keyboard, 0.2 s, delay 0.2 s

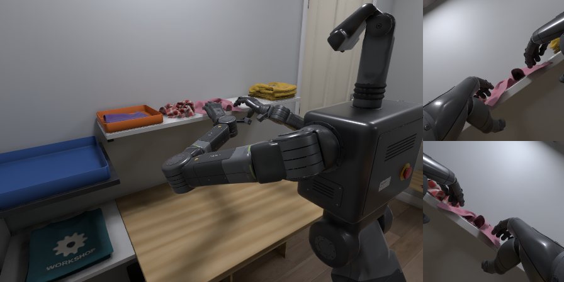R 127 286 1164, -58 53 61, -37 -85 38, 63, tips 15 8 125, 21 85 125, 4 86 125, -13 85 121, -27 86 109. L -5 285 1085, -28 53 80, 16 85 -50, 70, tips 15 -8 124, 21 -101 126, 4 -86 125, -13 -87 122, -28 -90 109. Base. Camera 1493, -2 35 94, 100 5 0

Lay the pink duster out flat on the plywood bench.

R> r2 s1 x13 thumb 0 2 0 index 0 -3 0 middle 0 -3 0 ring 0 -2 0 little 0 -2 0 L> d1 r2 w1 x14 thumb 0 -1 0 index 0 6 0 middle 0 2 0 ring 0 3 0 little 0 1 0
